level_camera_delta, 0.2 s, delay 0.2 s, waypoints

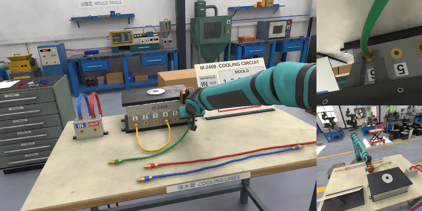R 111 440 946, -13 67 73, -98 0 -17, 14. Camera 1344, -2 36 93, 100 7 0

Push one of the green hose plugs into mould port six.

R497500517500502500486
